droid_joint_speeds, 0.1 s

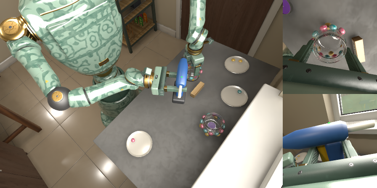R joints 72 5 -93 84 -23 -44 -66, 569 176 1036, 73 69 0, 69 -73 0, 51. L joints -59 133 26 102 113 -50 -56, 446 353 872, 0 0 -100, 94 -35 0, 77. Torso joints 342. Base. Camera 852 -113 1625, -50 19 -84, 57 81 -16

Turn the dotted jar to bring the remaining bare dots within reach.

[0.00, 0.00, 0.00, 0.00, 0.00, 0.00, 0.00, 0.55, 0.02, -0.04, 0.02, -0.02, 0.07, -0.02, -0.04, 0.34, 0.000, 0.000, 0.000, 0.00]
